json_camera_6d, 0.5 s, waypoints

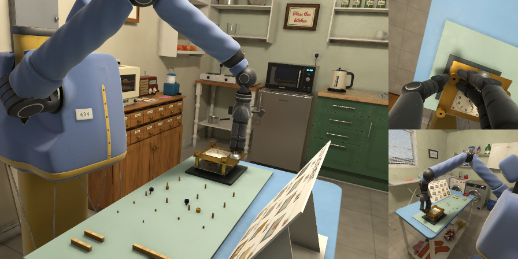R 167 64 1209, -8 96 27, -19 25 -95, 12, tips 0 -19 177, 15 16 178, -15 16 178. Base. Camera 472, 8 -96 -26
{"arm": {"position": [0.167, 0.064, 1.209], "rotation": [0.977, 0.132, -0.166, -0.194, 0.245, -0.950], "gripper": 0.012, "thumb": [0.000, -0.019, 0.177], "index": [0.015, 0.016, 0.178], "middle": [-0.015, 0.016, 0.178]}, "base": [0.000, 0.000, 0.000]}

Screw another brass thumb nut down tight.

{"arm": {"position": [0.168, 0.064, 1.207], "rotation": [0.317, 0.273, -0.908, -0.945, 0.006, -0.328], "gripper": 0.000, "thumb": [0.000, -0.011, 0.174], "index": [0.015, 0.012, 0.176], "middle": [-0.015, 0.011, 0.176]}, "base": [0.000, 0.000, 0.000]}
